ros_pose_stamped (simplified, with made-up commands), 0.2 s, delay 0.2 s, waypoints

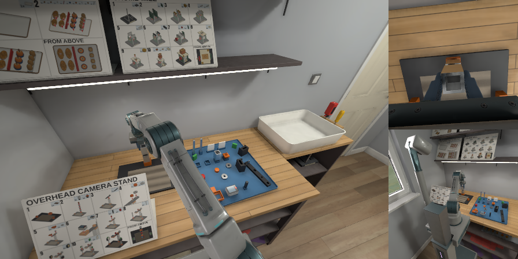R 734 215 153, 14 -1 -99, -3 -100 0, 36. Base. Camera 7 124 775, 77 -24 -59, -30 -96 0
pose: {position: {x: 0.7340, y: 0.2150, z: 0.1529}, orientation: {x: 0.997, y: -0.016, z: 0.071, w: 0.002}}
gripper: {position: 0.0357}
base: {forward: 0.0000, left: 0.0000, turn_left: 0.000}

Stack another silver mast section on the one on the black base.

pose: {position: {x: 0.7350, y: 0.2145, z: 0.1440}, orientation: {x: 0.997, y: -0.016, z: 0.072, w: 0.001}}
gripper: {position: 0.0256}
base: {forward: 0.0005, left: 0.0000, turn_left: -0.001}
